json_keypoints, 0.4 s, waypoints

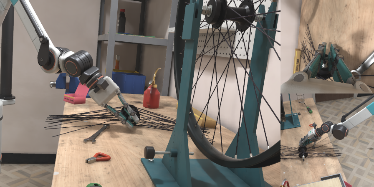R 784 121 38, 69 31 -66, -51 -43 -74, 14. Camera 1302 -673 275, -52 84 -15, 84 54 10
{"arm": {"points": [702.0, 82.9, 117.3, 793.0, 128.0, 51.2, 775.5, 113.3, 25.8]}}

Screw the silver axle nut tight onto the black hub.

{"arm": {"points": [767.0, 139.3, 158.3, 796.8, 131.9, 41.9, 781.4, 119.0, 40.5]}}
